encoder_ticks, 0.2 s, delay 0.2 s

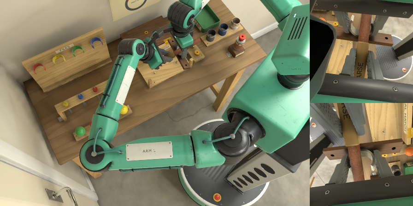R joints 100 18 -88 110 -75 94 -153, 442 8 273, -7 -5 -100, 91 -41 -5, 47. L joints 83 47 -78 115 121 -68 126, 462 67 274, -27 -64 -71, -90 44 -5, 21. Torso joints 661. Base. Camera 100 572 1261, 25 -30 -92, -76 -65 0
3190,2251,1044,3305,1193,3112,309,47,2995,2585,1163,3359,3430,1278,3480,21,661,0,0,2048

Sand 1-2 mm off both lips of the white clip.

3190,2253,1043,3301,1188,3112,306,41,2967,2618,1175,3323,3455,1228,3388,0,661,0,0,2048
